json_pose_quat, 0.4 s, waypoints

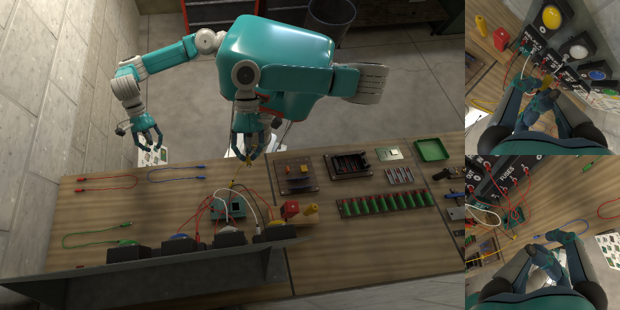R 517 -279 1107, 43 42 -80, -57 -56 -60, 0, tips 0 22 80, 15 0 123, 0 -7 98, -15 0 123. L 498 59 1266, 62 31 -72, 65 33 69, 0, tips 0 -22 80, 10 0 122, 0 8 98, -12 0 123. Base. Camera 765 112 1860, -39 -15 -91, -37 93 1
{"right": {"position": [0.517, -0.279, 1.107], "rotation": [0.289, -0.875, 0.369, -0.123], "gripper": 0.000, "thumb": [0.000, 0.022, 0.080], "index": [0.015, 0.000, 0.123], "middle": [0.000, -0.007, 0.098], "ring": [-0.015, 0.000, 0.123]}, "left": {"position": [0.498, 0.059, 1.266], "rotation": [0.196, 0.487, 0.790, 0.315], "gripper": 0.000, "thumb": [0.000, -0.022, 0.080], "index": [0.010, 0.000, 0.122], "middle": [0.000, 0.008, 0.098], "ring": [-0.012, 0.000, 0.123]}, "base": [0.000, 0.000, 0.000]}

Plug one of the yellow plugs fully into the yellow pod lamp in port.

{"right": {"rotation": [0.290, -0.874, 0.369, -0.122], "thumb": [0.000, 0.024, 0.085], "middle": [0.000, -0.017, 0.087]}, "left": {"position": [0.500, 0.073, 1.245], "rotation": [0.189, 0.487, 0.795, 0.307], "thumb": [0.000, -0.023, 0.085], "index": [-0.005, 0.000, 0.113], "middle": [0.000, 0.017, 0.087], "ring": [0.001, 0.000, 0.117]}, "base": [0.000, 0.000, -0.001]}
